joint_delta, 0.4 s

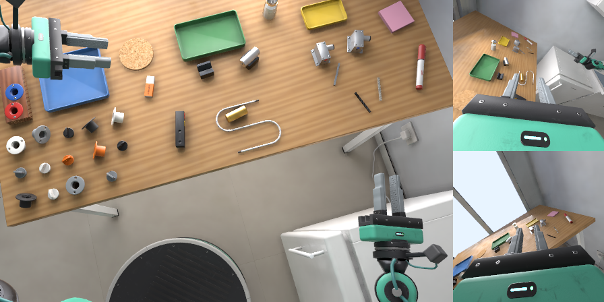R joints 77 79 -98 130 -30 -32 -55, 587 -290 266, 92 37 -8, 34 -90 -26, 24. L joints 28 66 -8 114 -71 60 -11, 566 317 350, 48 -76 -43, -73 -62 29, 41. Torso joints 645. Camera 359 -42 1023, 19 9 -98, 42 -91 0

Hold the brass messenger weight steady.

R557357448541777254373500 L635420323528290538643500
